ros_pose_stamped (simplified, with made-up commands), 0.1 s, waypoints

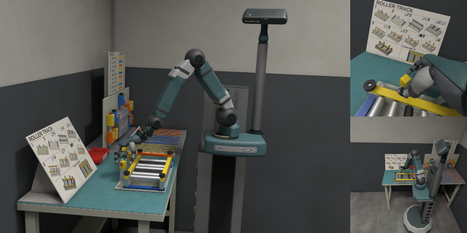R 311 -475 95, 48 -7 -87, -15 -99 0, 30, tips 15 16 124, 15 78 125, 6 44 74. Base. Camera 1887 -149 628, -98 -6 -19, -7 100 4
pose: {position: {x: 0.3106, y: -0.4748, z: 0.0952}, orientation: {x: 0.965, y: -0.073, z: 0.250, w: 0.019}}
gripper: {position: 0.0301}
thumb: {thumb_x: 0.0152, thumb_y: 0.0155, thumb_z: 0.1243}
index: {index_x: 0.0151, index_y: 0.0777, index_z: 0.1253}
middle: {middle_x: 0.0061, middle_y: 0.0436, middle_z: 0.0740}
base: {forward: 0.0000, left: 0.0000, turn_left: 0.000}

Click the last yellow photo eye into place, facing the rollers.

pose: {position: {x: 0.3113, y: -0.4749, z: 0.0952}, orientation: {x: 0.965, y: -0.072, z: 0.250, w: 0.019}}
gripper: {position: 0.0282}
thumb: {thumb_x: 0.0151, thumb_y: 0.0181, thumb_z: 0.1243}
index: {index_x: 0.0151, index_y: 0.0752, index_z: 0.1253}
middle: {middle_x: 0.0061, middle_y: 0.0439, middle_z: 0.0743}
base: {forward: -0.0001, left: 0.0000, turn_left: 0.001}
